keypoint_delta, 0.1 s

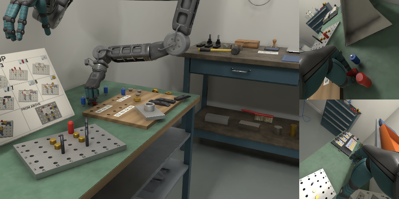R -317 101 850, 0 100 0, -38 0 -93, 96, tips 15 -12 123, 21 106 124, 4 106 125, -13 107 122. L -250 455 1294, 2 100 0, 26 0 97, 7, tips 15 -30 124, 15 -61 125, 6 -44 74, -10 -40 65. Base. Camera 471, 0 32 95, 100 -1 0

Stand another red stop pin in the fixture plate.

L504484495498500492501500507t501486496i502512495m500500497r500500497
